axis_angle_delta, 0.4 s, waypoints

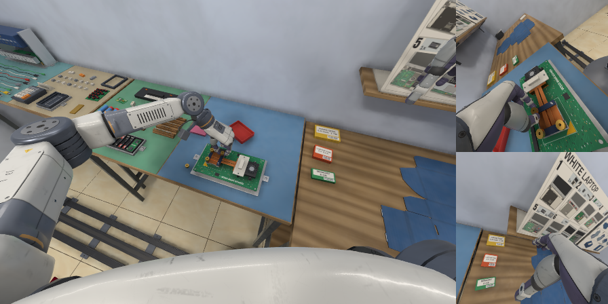R 410 -450 367, 0 0 -100, 62 -79 0, 96, tips 15 -12 123, 21 106 124, 4 106 125, -13 107 122, -28 104 102. L 497 -19 58, 1 1 -100, 35 94 1, 2, tips 15 -34 124, 16 -59 126, 6 -44 63, -10 -42 56, -22 -41 51. Base. Head -5 54. Camera 122 -6 574, 59 -5 -81, -9 -100 0

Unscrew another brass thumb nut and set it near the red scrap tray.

right position: 0.1 0.0 0.0; rotation: -0.79 0.59 -0.15 0.1
left position: 0.0 0.0 0.0; rotation: -0.02 0.00 1.00 37.9; gripper: 0.0; thumb: 0.2 -1.1 -0.4; index: 0.2 1.2 -0.4; middle: 0.0 -0.1 -0.1; ring: -0.1 -0.1 -0.1; little: 0.0 -0.1 0.0
base: 0.0 0.0 0.0
